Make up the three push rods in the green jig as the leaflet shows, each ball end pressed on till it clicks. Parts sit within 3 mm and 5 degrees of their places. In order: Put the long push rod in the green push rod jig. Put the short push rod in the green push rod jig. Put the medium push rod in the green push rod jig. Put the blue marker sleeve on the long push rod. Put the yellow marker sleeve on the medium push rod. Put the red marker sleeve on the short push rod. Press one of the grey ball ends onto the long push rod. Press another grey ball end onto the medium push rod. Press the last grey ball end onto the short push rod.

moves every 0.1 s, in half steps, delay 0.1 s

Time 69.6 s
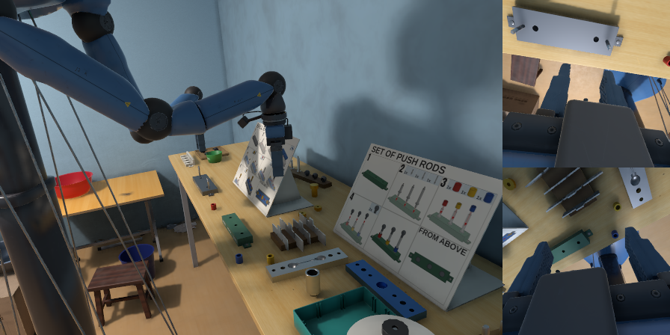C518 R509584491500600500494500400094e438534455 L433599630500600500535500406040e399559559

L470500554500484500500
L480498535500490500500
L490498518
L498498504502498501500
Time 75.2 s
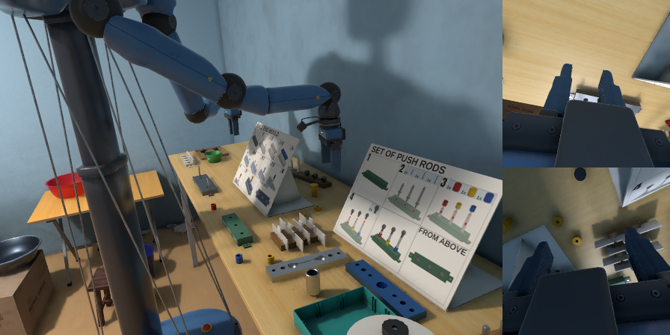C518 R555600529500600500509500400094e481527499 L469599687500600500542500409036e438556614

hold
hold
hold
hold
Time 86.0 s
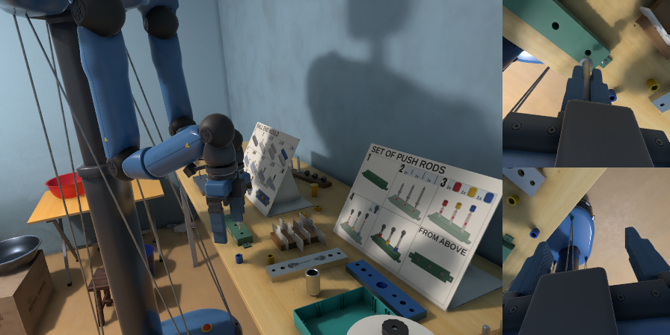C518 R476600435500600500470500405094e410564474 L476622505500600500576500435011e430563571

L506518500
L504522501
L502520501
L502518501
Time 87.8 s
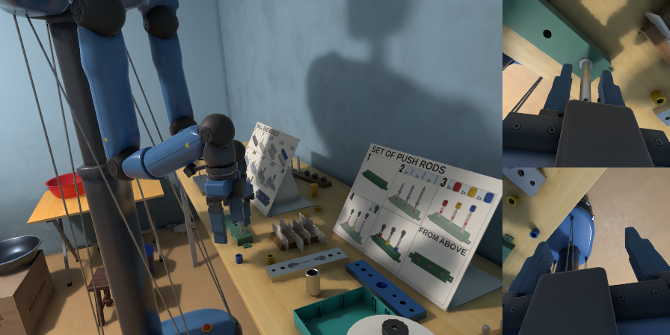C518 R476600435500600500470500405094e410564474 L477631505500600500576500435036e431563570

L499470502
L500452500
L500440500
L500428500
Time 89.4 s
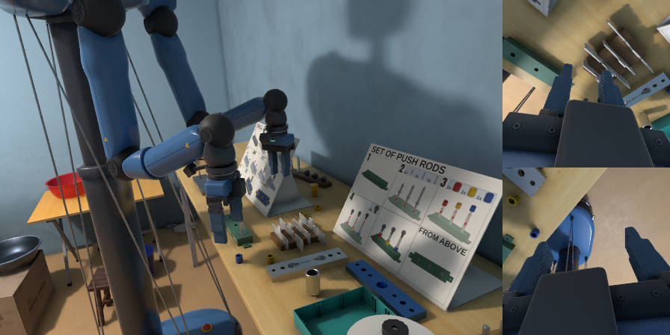C518 R476600435500600500470500405094e410564474 L514599524499600500576500436036e448559565

L598498546
L595500547
L595500547
L590498555
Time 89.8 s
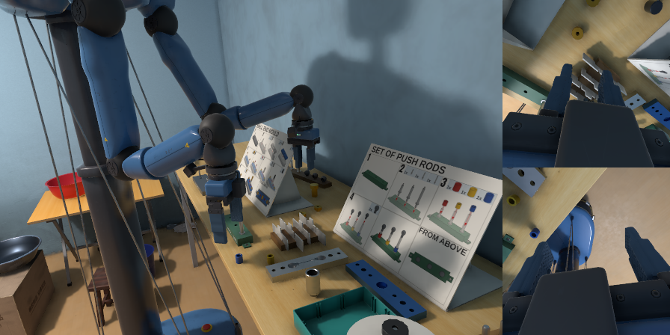C518 R476600435500600500470500405094e410564474 L539599536499600500576500436036e467551564

L581498567
L562500581
L543498592501500498500
L520498601
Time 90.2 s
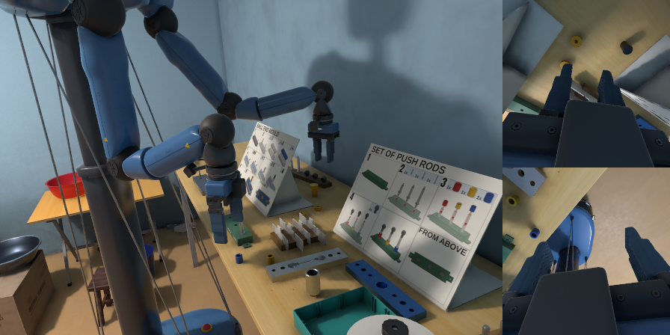C518 R476600435500600500470500405094e410564474 L554599552499600500576500436036e477546570

L499498605
L484500605
L478500603
L474500602
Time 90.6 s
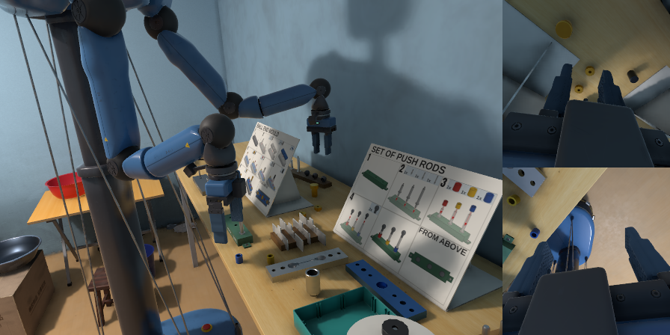C518 R476600435500600500470500405094e410564474 L554599573500600500576500436036e474548577

L474500602
L474500604
L474500604
L474500602
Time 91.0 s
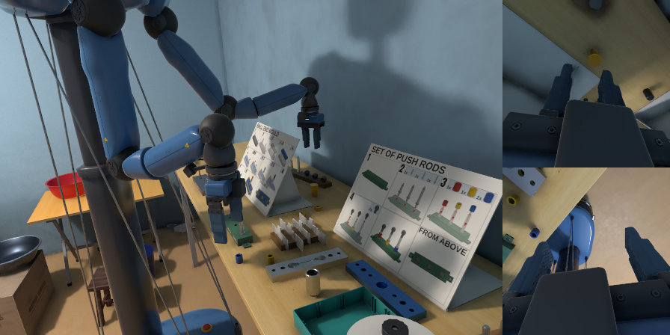C518 R476600435500600500470500405094e410564474 L548599596500600500576500435036e469551586

L474500604
L474498604
L474498602
L474500602
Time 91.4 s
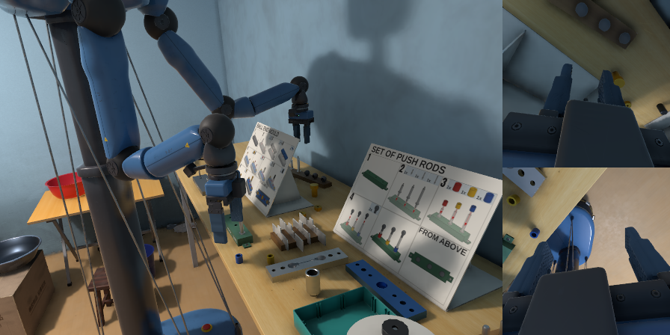C518 R476600435500600500470500405094e410564474 L542599619500600500576500435036e467552594

L475500604
L477506601
L475518594
L480536576
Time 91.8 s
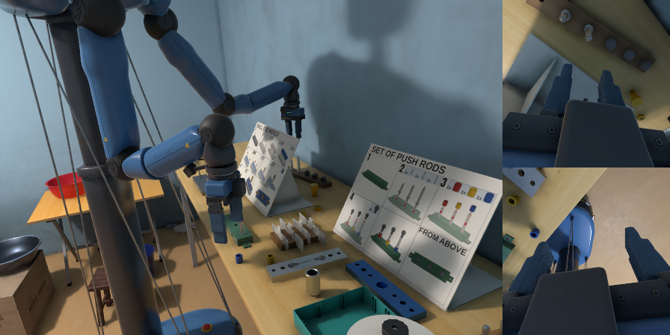C518 R476600435500600500470500405094e410564474 L536600642500600500576500435036e466550603

L487556553
L493568529
L497572512
L499566502
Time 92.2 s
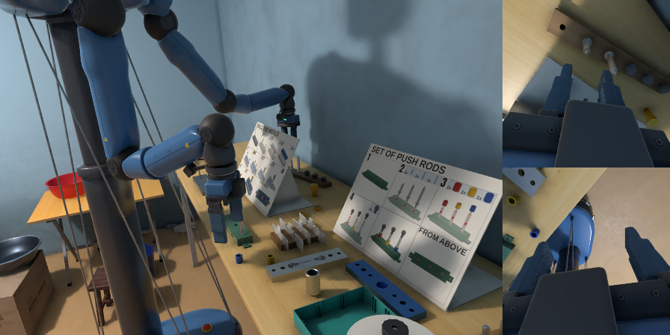C518 R476599435500600500470500405094e410564474 L532611655500600500576500436036e467547609

L500548500
L501528498
L501512498
hold
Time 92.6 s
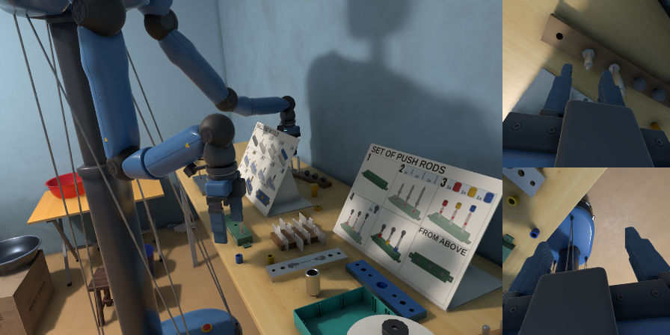C518 R476600435500600500470500405094e410564474 L532623655500600500576500436036e468546610

hold
L501512498
L503528497500500500492
L503542497
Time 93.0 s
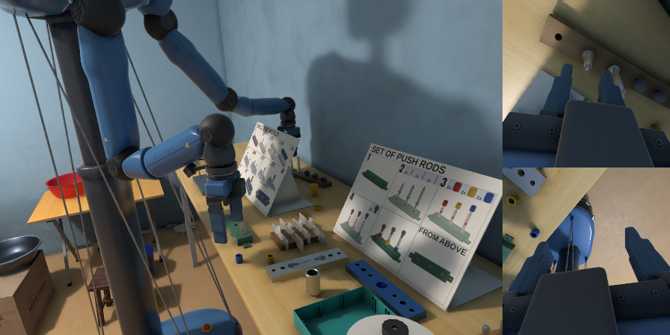C518 R476600435500600500470500405094e410564474 L532624655500600500576500436036e469546611

L502546501500500500488
L500538500
L500526500
L500514500
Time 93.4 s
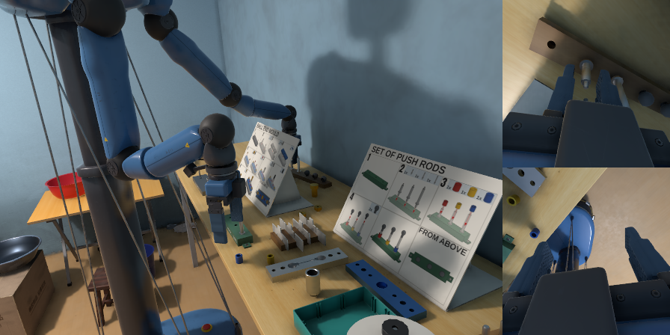C518 R476600435500600500470500405094e410564474 L533634654500600500576500436024e474541614

hold
hold
L498498499500500500476
hold
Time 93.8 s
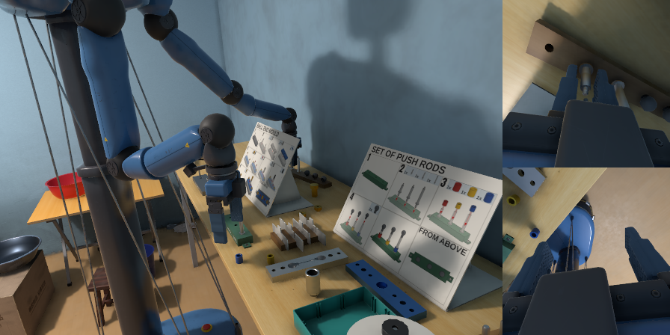C518 R476600435500600500470500405094e410564474 L533635654500600500576500436024e474540614

L500500500
hold
hold
hold
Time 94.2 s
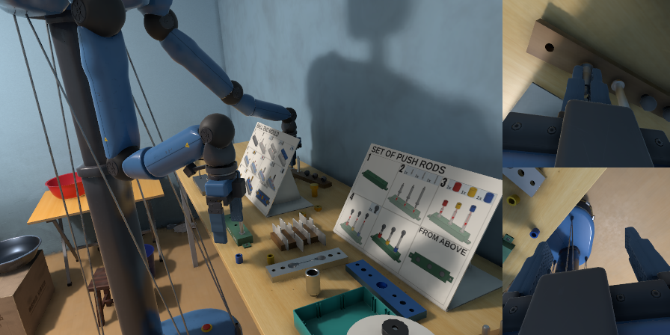C518 R476600435500600500470500405094e410564474 L533635654500600500576500436010e474540614

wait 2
L500480500
L500454500
L498428499
L499408497
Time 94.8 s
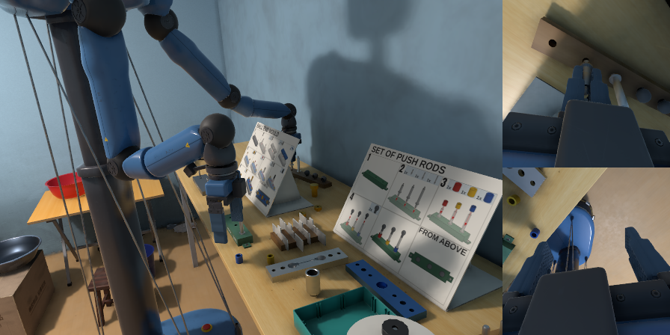C518 R476600435500600500470500405094e410564474 L533626654500600500576500436010e469545611

L501402487500500500500
L506408470
L514434443
L521460420
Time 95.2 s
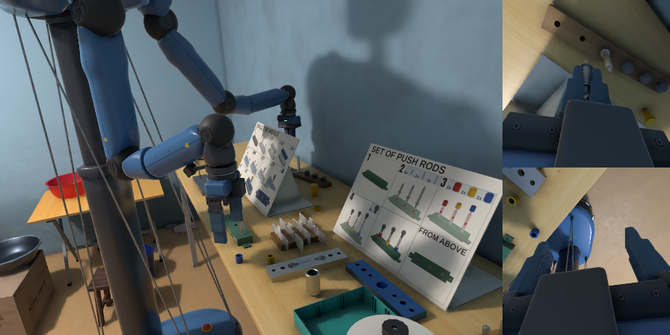C518 R476599435500600500470500405094e410564474 L534608650501600501576500436010e466548607

L523482404
L525494396
L525498394
L525500396
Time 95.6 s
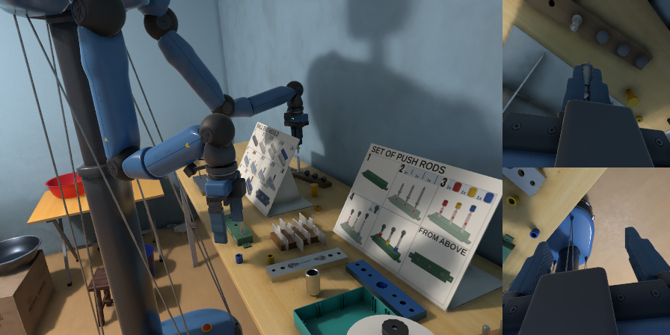C518 R476600435500600500470500405094e410564474 L540605628500600501576500436010e466551598

L526500396
L525500394
L525500394
L525500396
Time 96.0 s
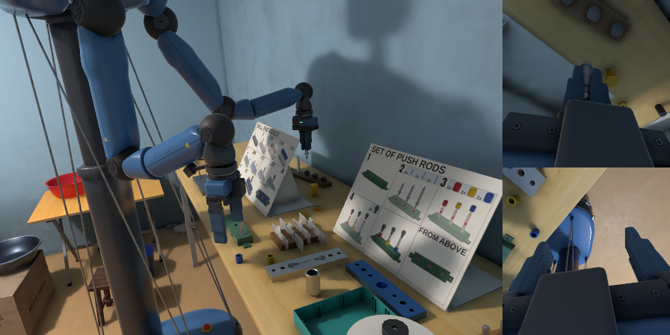C518 R476600435500600500470500405094e410564474 L547605602500600501576500436010e468552587

L526500396
L526498396
L525498396
L525500396
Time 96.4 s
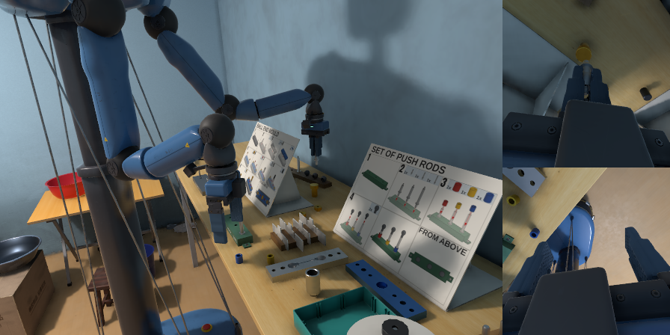C518 R476600435500600500470500405094e410564474 L552605582500600501576500436010e472550581

L526498396
L523498395
L513500393
L499500396
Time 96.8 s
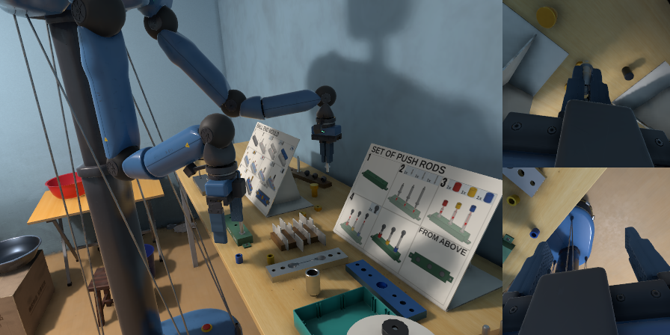C518 R476600435500600500470500405094e410564474 L558605558500600501576500436010e478545572

L478498405
L462498418
L463498442
L467500463
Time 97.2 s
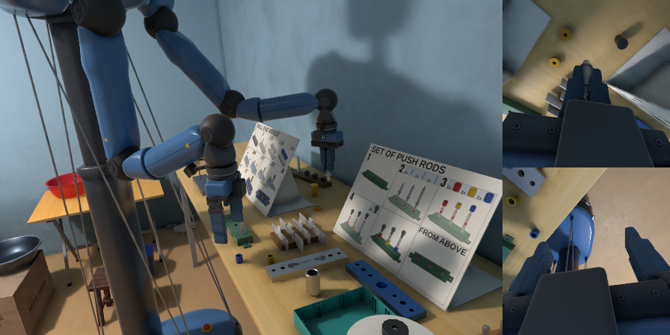C518 R476600435500600500470500405094e410564474 L553605538500600501576500435010e477545563

L464500471
L453502466
L432500464
L409500468
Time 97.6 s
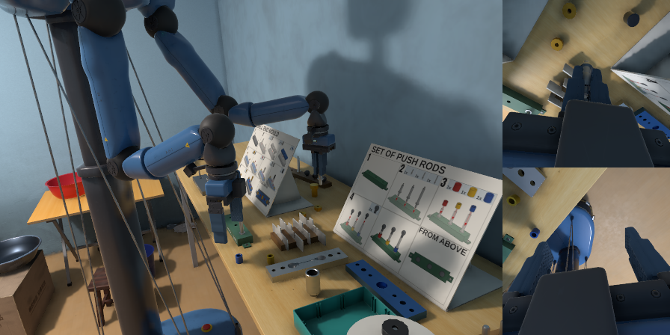C518 R476600435500600500470500405094e410564474 L543605530500600500576500436010e471548561

L397500483
L392500500
L392500513
L393500520
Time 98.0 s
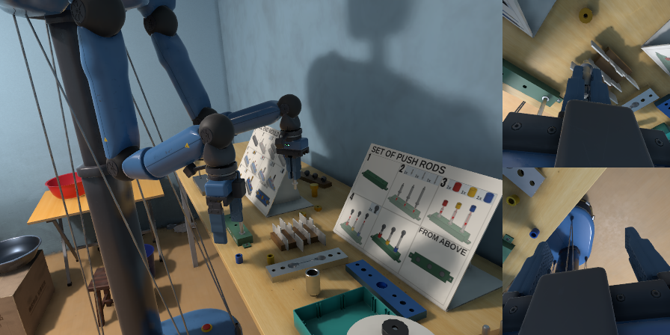C518 R476600435500600500470500405094e410564474 L521605527501600500576499436010e453557564

L395502520
L395502520
L393502520
L393502520
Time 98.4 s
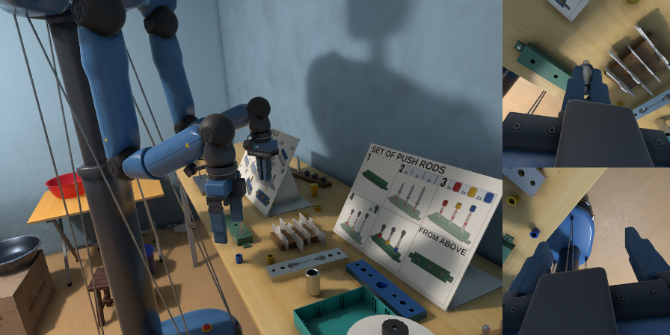C518 R476600435500600500470500405094e410564474 L497605531501600500576499436010e434563573

L396508519
L403520517
L419540515
L436558513
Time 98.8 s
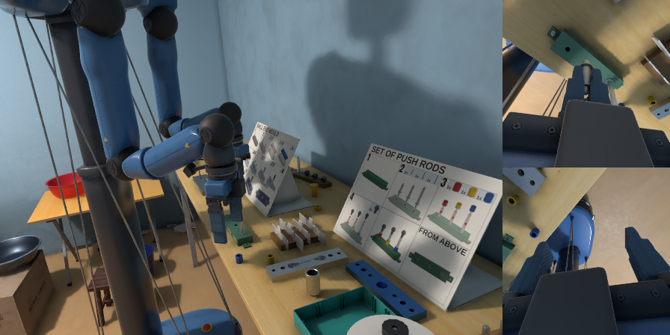C518 R476599435500600500470500405094e410564474 L474608535501600500576500435010e417563585

L460570510
L479572504
L491558501
L496540500
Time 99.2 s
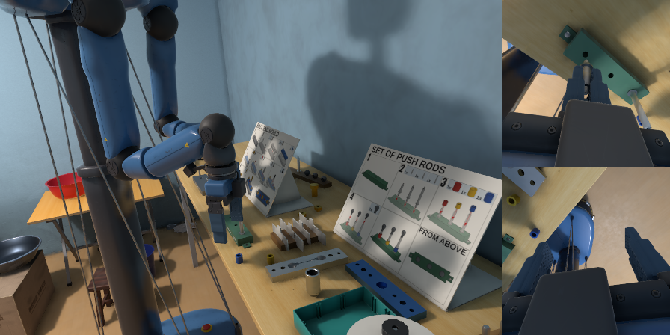C518 R476600435500600500470500405094e410564474 L467623536500600501576500436010e411562593

L498520499
hold
hold
L501510503
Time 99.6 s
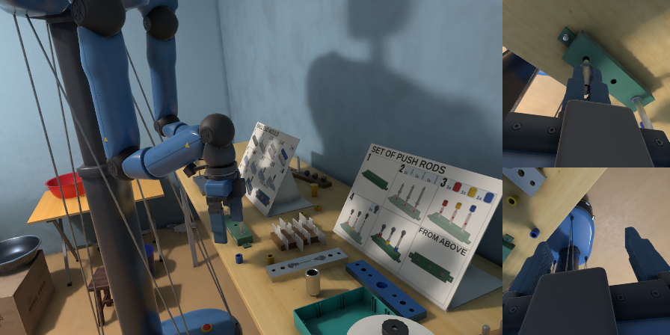C518 R476600435500600500470500405094e410564474 L466627536500600500576500436010e411562593

L501520503
L500522500
L500520500
L500522500
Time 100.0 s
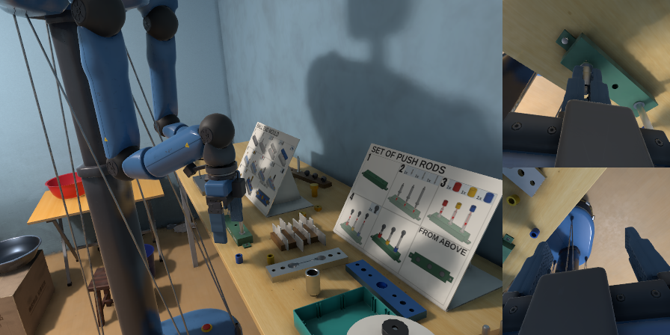C518 R476600435500600500470500405094e410564474 L466632536500600500576500435010e411562593

L500518500
L500510500
hold
L500500500
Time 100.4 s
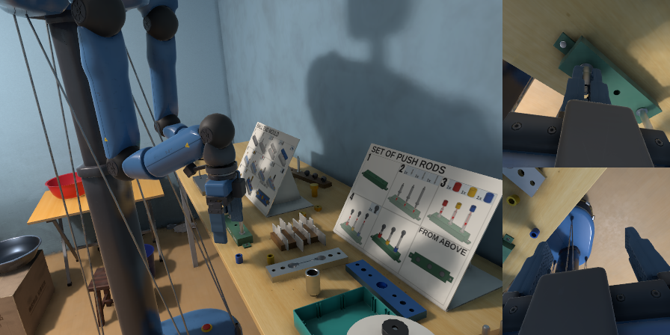C518 R476600435500600500470500405094e410564474 L466634536500600500576500435010e411562592

hold
L500500500500500500526
hold
hold
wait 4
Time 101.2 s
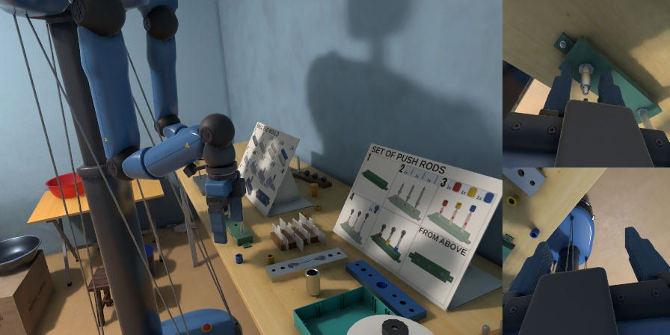C518 R476600435500600500470500405094e410564474 L466635536500600500576500436036e411562592

hold
L500496500
L500480500
L500460500
L500440500
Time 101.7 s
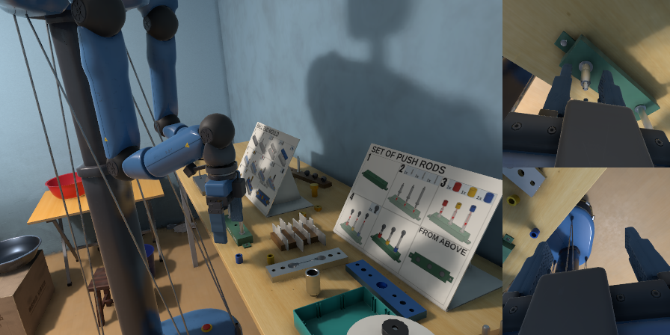C518 R476600435500600500470500405094e410564474 L466630536500600500576500436036e411562593

L502430501
L519438497
L540456490
L568476482
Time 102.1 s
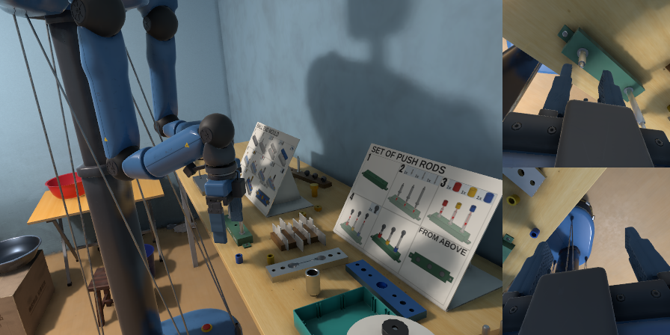C518 R476599435500600500470500405094e410564474 L469618536500600500576500436036e411562592

L590492475
L599500473
L604500473
L603498474
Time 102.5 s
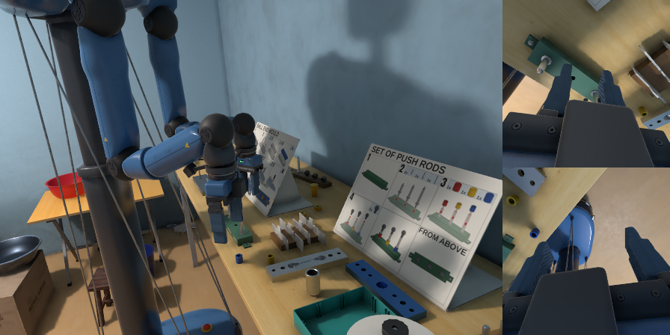C518 R476600435500600500470500405094e410564474 L492616530500600500576500435036e428564577

L603498474
L603498474
L603498474
L604498477
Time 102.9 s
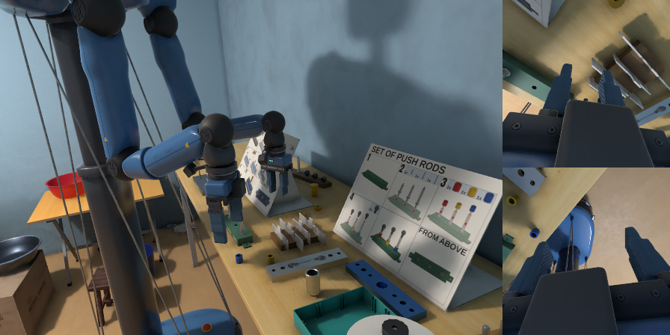C518 R476599435500600500470500405094e410564474 L512616525500600500576501436036e442561568

L604498483
L596498497
L584498512
L561498516
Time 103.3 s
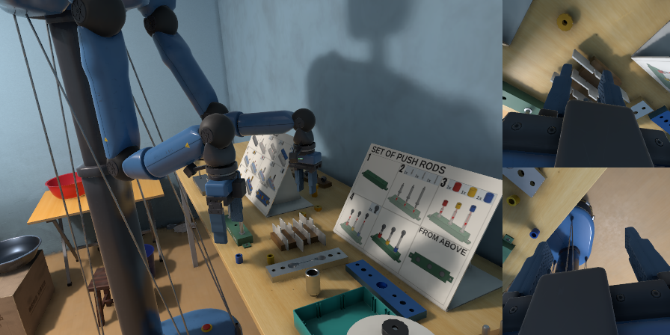C518 R476600435500600500470500405094e410564474 L535616524499600500576501435036e462553560

L543498517
L542500523
L547500534
L556498555
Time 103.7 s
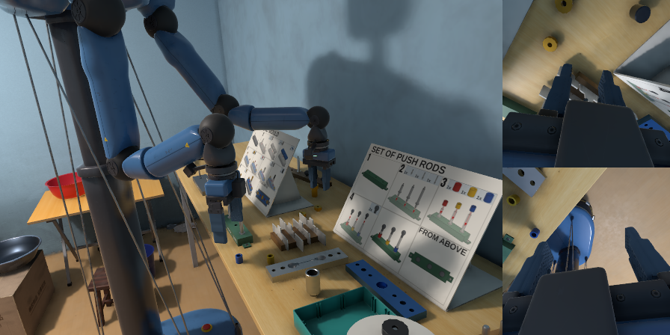C518 R476600435500600500470500405094e410564474 L546616529500600500576500436036e471547559

L558500577
L548500590
L536500598
L528498602
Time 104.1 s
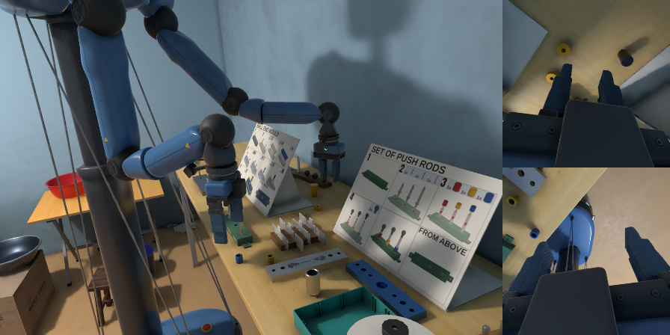C518 R476600435500600500470500405094e410564474 L557616546500600500576500435036e480543564

L521498603
L512498604
L505500605
L494500605
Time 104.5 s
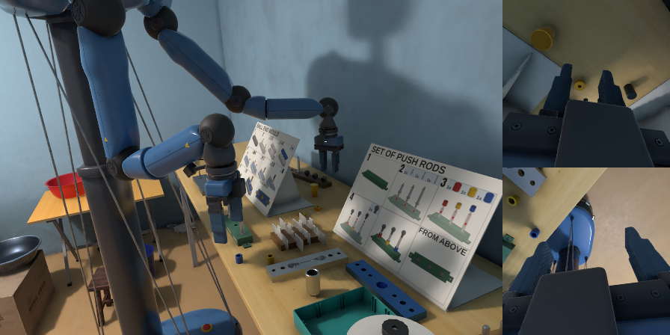C518 R476600435500600500470500405094e410564474 L560616570500600500576500435036e482542574

L486498604
L476500603
L470500602
L470500602500502500500
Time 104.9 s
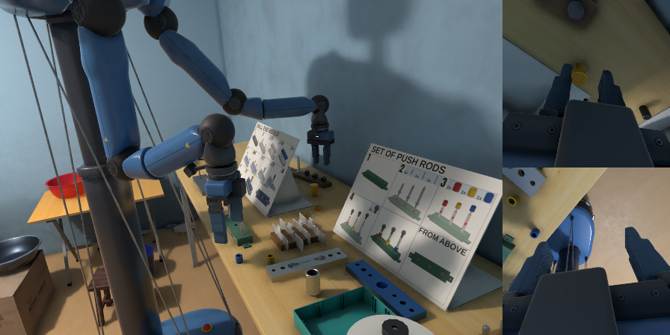C518 R476600435500600500470500405094e410564474 L556616593500600500576500435036e478546584

L468500601
L468500601
L471500600
L470498602
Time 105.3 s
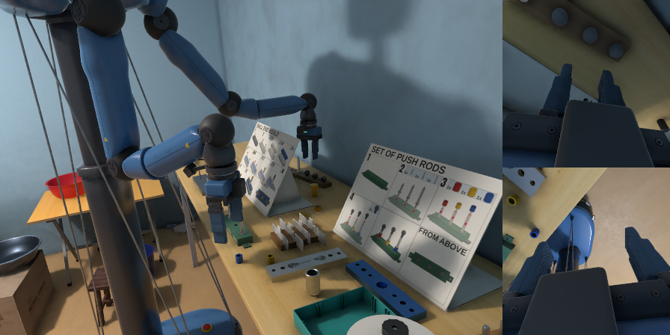C518 R476600435500600500470500405094e410564474 L548616619500600499576499435036e472548595

L471500600
L473500590
L476500577
L484506552
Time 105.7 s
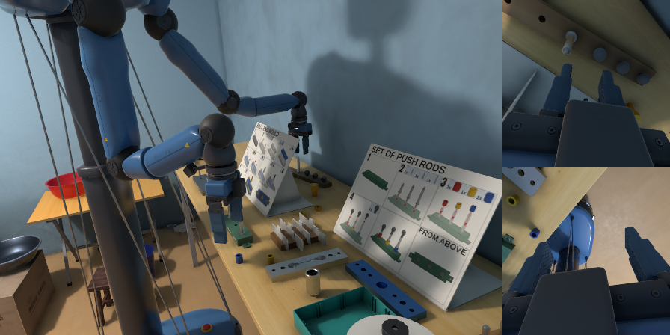C518 R476600435500600500470500405094e410564474 L542616639500600499576499435036e471547603

L491508529
L497506512
hold
hold
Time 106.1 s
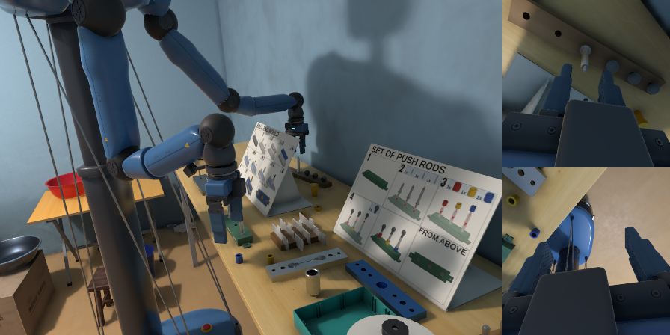C518 R476600435500600500470500405094e410564474 L540618643500600500576500435036e471546605

hold
L496518499500498500500
L494538500500498500491
L496550500
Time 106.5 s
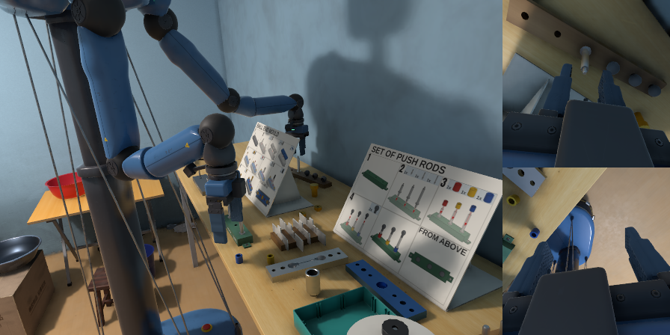C518 R476600435500600500470500405094e410564474 L540620642500600500576500435036e471546605

L500556500500500500488
L500550500
L502534501
L500518500
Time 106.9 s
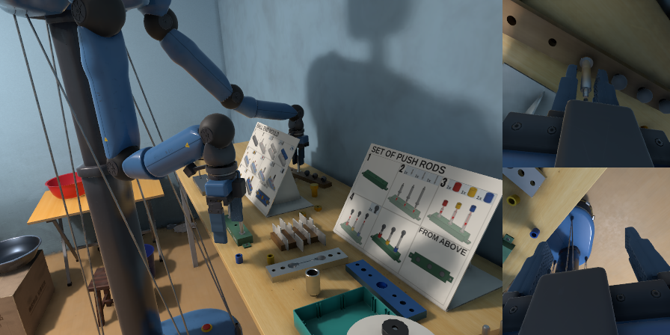C518 R476600435500600500470500405094e410564474 L540632642499600499576500435024e474543607

hold
hold
L500498500503500499476
hold
